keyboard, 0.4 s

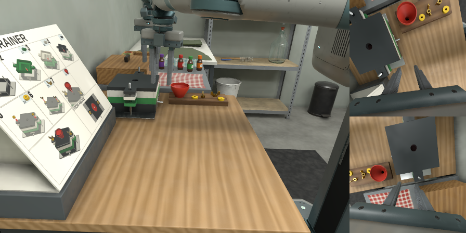R -96 246 1112, 0 100 0, -94 0 35, 47. L -39 259 856, -2 100 0, 97 2 -23, 45. Base. Camera 406, 1 42 91, 100 -3 0

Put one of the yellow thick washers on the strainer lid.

R> d55 f16 s17 e16 x3 L> d36 f5 s3 e4
